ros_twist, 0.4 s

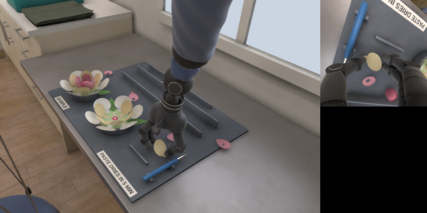R 379 -601 36, 0 17 -98, -2 98 17, 40, tips 0 -31 176, 15 31 178, -15 32 178. Base. Camera -132 -900 634, 69 41 -60, 53 -85 3

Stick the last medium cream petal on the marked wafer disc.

twist: {linear: {x: 0.001, y: -0.007, z: 0.015}, angular: {x: -0.20, y: 0.00, z: 0.00}}
gripper: {position: 0.035}
thumb: {thumb_x: 0.000, thumb_y: 0.003, thumb_z: 0.001}
index: {index_x: 0.000, index_y: -0.002, index_z: -0.001}
middle: {middle_x: 0.000, middle_y: -0.003, middle_z: 0.002}
cmd_vel: {linear: {x: 0.000, y: 0.000}, angular: {z: 0.000}}
